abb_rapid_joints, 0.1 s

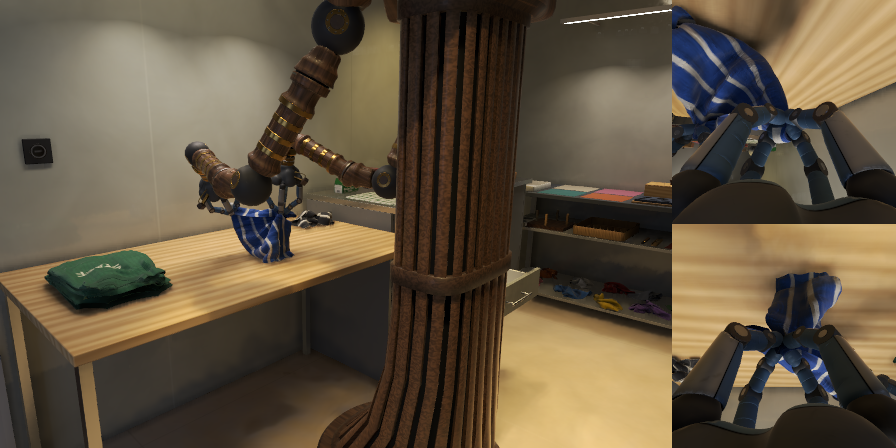R joints -64 19 47 103 -18 -105 -34, 617 0 974, 18 0 -98, 69 71 13, 9, tips 0 -16 174, 12 -1 172, -1 13 172, -13 -1 172. L joints 42 28 -53 87 53 -80 -97, 750 137 976, 25 -57 -79, 42 79 -44, 2, tips 0 12 175, 9 2 173, 2 -10 174, -10 3 174. Torso joints 549. Base. Camera -752 1102 1319, 68 -70 -22, -71 -70 0
T_ROB_R: MoveAbsJ [-64.4,19.3,46.9,102.6,-17.6,-104.8,-33.7], vmax, fine, tool0;
T_ROB_R: g_MoveTo 9.0;
T_ROB_R: Set_thumb [0.0,-15.7,173.9];
T_ROB_R: Set_index [11.6,-0.8,171.5];
T_ROB_R: Set_middle [-1.2,12.9,171.8];
T_ROB_R: Set_ring [-13.0,-1.2,171.9];
T_ROB_L: MoveAbsJ [42.5,27.7,-53.4,87.0,52.7,-79.7,-97.2], vmax, fine, tool0;
T_ROB_L: g_MoveTo 1.6;
T_ROB_L: Set_thumb [0.0,11.6,174.7];
T_ROB_L: Set_index [9.2,1.7,173.1];
T_ROB_L: Set_middle [2.0,-9.6,174.0];
T_ROB_L: Set_ring [-10.2,2.8,174.1];
Set_torso [549.3];
Set_base [0.0,0.0,0.0];

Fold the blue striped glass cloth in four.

T_ROB_R: MoveAbsJ [-65.8,18.8,47.8,105.9,-18.5,-105.6,-34.3], vmax, fine, tool0;
T_ROB_R: g_MoveTo 0.0;
T_ROB_R: Set_thumb [0.0,5.1,159.6];
T_ROB_R: Set_index [-15.1,0.4,151.2];
T_ROB_R: Set_middle [0.1,-15.7,150.5];
T_ROB_R: Set_ring [15.8,-0.2,150.6];
T_ROB_L: MoveAbsJ [44.4,26.4,-53.7,92.0,50.0,-82.8,-92.9], vmax, fine, tool0;
T_ROB_L: g_MoveTo 0.0;
T_ROB_L: Set_thumb [0.0,-10.5,158.3];
T_ROB_L: Set_index [-22.3,0.3,146.7];
T_ROB_L: Set_middle [0.2,23.9,146.1];
T_ROB_L: Set_ring [23.1,-0.3,145.9];
Set_base [0.0,-0.1,0.0];
